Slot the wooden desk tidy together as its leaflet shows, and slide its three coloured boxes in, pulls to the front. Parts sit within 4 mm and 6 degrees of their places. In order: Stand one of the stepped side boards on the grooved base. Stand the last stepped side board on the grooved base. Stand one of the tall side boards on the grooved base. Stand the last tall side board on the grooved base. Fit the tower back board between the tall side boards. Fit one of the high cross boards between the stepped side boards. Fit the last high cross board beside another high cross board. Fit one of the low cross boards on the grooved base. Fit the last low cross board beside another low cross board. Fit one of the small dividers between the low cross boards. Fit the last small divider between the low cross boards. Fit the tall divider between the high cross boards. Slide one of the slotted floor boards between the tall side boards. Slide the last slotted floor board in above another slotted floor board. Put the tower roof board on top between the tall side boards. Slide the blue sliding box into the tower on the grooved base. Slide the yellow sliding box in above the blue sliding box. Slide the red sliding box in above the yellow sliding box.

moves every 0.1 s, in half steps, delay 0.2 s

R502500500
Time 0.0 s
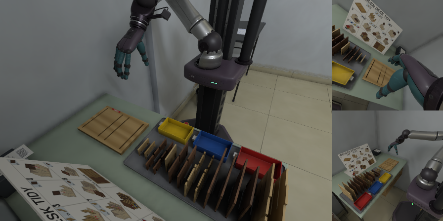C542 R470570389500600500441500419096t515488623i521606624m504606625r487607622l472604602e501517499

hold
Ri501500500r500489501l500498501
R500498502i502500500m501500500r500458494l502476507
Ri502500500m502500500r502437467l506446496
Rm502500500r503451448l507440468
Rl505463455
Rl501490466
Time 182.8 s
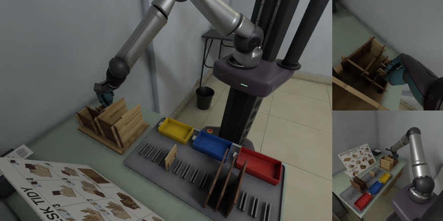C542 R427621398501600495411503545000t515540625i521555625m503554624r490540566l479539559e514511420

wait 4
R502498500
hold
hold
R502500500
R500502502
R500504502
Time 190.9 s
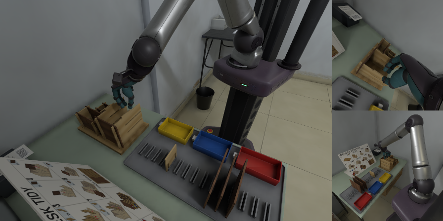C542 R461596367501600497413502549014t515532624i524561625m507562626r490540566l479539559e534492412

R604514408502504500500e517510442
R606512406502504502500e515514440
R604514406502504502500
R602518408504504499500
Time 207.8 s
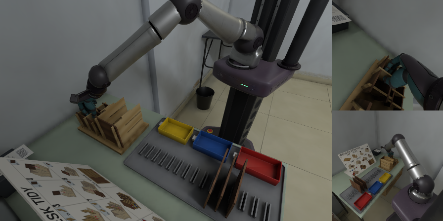C542 R412618382496600497411497546012t512534624i521561625m504561625r490540566l479539559e515523392

Re518524447
Re519526449
Re521530449
Re517534452
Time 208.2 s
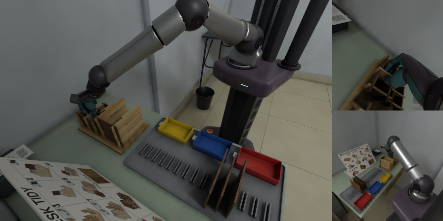C542 R412618382496600497411497546012t512534624i521561625m504561625r490540566l479539559e518525386

Re517536454
Re516540456
Re516542458
R500494500t503498501i503500501m502500500e515542462
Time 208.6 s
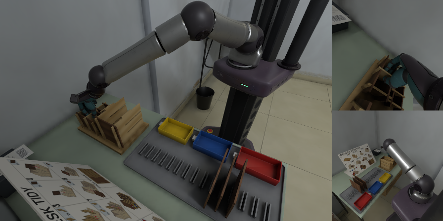C542 R412618382496600497411497546012t512534624i521561625m504561625r490540566l479539559e522531376

R500470500e514516477
R500440502i502500500e515488491
R502404502e515460503
R508380500498500500500e520442508
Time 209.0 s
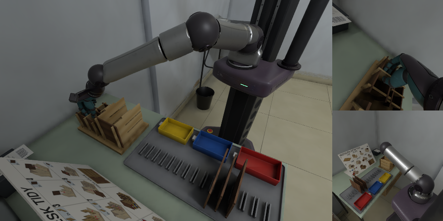C542 R412614381495600497411497546014t515532625i523561626m506561625r490540566l479539559e524534371

R524372495494500501500
R548386486490500500500
R585426475482500502500
R611466466476500501500
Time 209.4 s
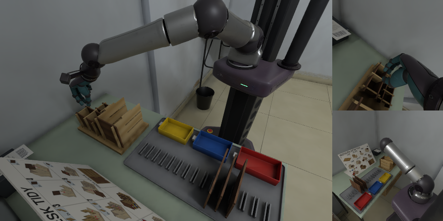C542 R415595380495600495411498546014t515532625i523561625m506561625r490540566l479539559e530523372

R630496458472500501500
R636510457470500502500
R638514456470500502500
R639516458470500502500
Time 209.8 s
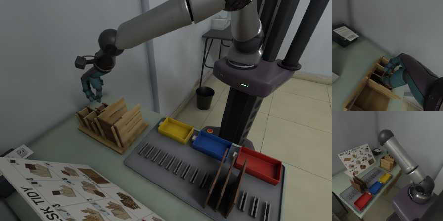C542 R434591373493598480411503546014t515532625i523561625m506561625r490540566l479539559e546507372

R639514458470500502500
R639516458470500502500
R639516458470500502500
R638516456469500500500
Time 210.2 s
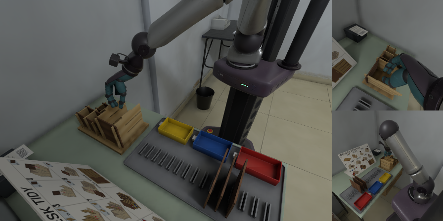C542 R457594365492593463411509545014t515532625i523561625m506561625r490540566l479539559e560494378

R638516456470500502500
R638514456470502504500
R640516456474506511500
R642514454479512516500
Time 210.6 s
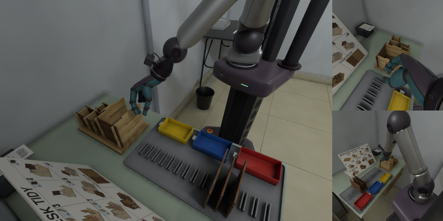C542 R479596357490585448411515543014t515532625i523561625m506561625r490540566l479539559e568485388

R644516453484516522500e588500481
R642514454485520527500
R642516456487522529500
R642516456488524531500e593530453
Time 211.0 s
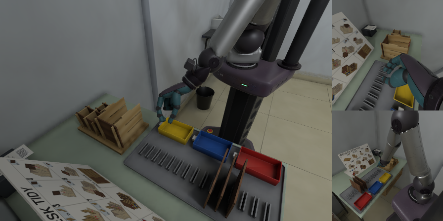C542 R502599348476577440413511548014t515532625i523561625m506561625r490540566l479539559e581483388

R642516456488524531500
R642518458488524531500
R640518456486524531500
R642518456486522531500
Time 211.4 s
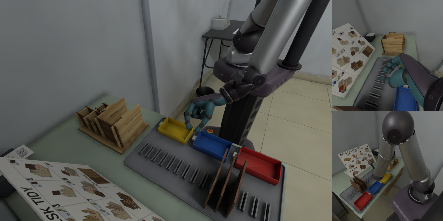C542 R524601340455566440419499559014t515532625i523561625m506561625r490540566l479539559e597489380

R642520454486522531500
R642522454486522531500e597582452
R635534453487522529500e594596451
R622552458489520527500
